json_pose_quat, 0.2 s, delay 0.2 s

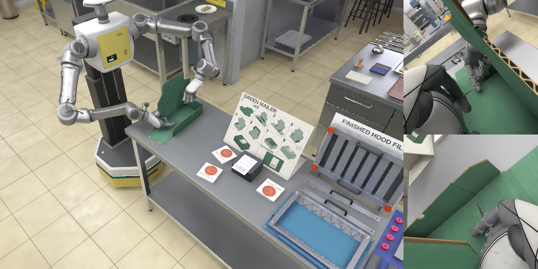R 588 -14 45, -8 97 -22, 76 -8 -64, 58, tips 10 0 134, 17 101 136, 7 47 80, -10 43 71. L 627 125 91, 0 -10 -99, -8 99 -10, 17, tips 16 -27 122, 17 -74 124, 7 -47 81, -11 -43 71. Base. Camera 1723 -946 1245, -50 54 -68, 73 68 -1
{"right": {"position": [0.588, -0.014, 0.045], "rotation": [0.579, -0.697, -0.351, -0.235], "gripper": 0.058, "thumb": [0.010, 0.000, 0.134], "index": [0.017, 0.101, 0.136], "middle": [0.007, 0.047, 0.080], "ring": [-0.010, 0.043, 0.071]}, "left": {"position": [0.627, 0.125, 0.091], "rotation": [0.003, 0.042, -0.998, 0.050], "gripper": 0.017, "thumb": [0.016, -0.027, 0.122], "index": [0.017, -0.074, 0.124], "middle": [0.007, -0.047, 0.081], "ring": [-0.011, -0.043, 0.071]}, "base": [0.000, 0.000, 0.000]}

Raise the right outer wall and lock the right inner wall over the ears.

{"right": {"position": [0.586, -0.014, 0.023], "rotation": [0.591, -0.702, -0.334, -0.217], "gripper": 0.067, "thumb": [0.011, 0.003, 0.134], "index": [0.007, 0.124, 0.127], "ring": [-0.011, 0.048, 0.077]}, "left": {"position": [0.630, 0.098, 0.070], "rotation": [0.005, 0.038, -0.998, 0.052], "thumb": [0.015, -0.027, 0.122]}}
